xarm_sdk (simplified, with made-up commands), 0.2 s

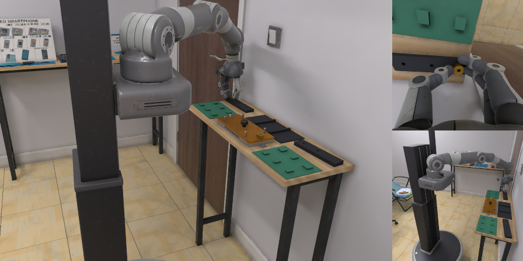R 594 583 889, 9 5 -99, -16 99 4, 22, tips 0 -21 174, 30 9 174, 0 24 179, -30 116 164. Base. Camera -132 -935 1427, 31 86 -40, 95 -32 3
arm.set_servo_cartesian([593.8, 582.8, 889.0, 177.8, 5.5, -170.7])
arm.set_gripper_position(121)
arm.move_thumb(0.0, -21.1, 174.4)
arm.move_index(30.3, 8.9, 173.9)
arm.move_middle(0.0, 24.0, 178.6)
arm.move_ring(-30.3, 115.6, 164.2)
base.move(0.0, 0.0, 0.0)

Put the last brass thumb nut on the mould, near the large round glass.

arm.set_servo_cartesian([592.4, 578.8, 904.6, 177.8, 5.5, -169.7])
arm.set_gripper_position(38)
arm.move_thumb(0.0, -8.3, 169.7)
arm.move_index(30.3, 7.9, 173.5)
arm.move_middle(0.0, 5.3, 172.3)
arm.move_ring(-30.3, 107.6, 169.7)
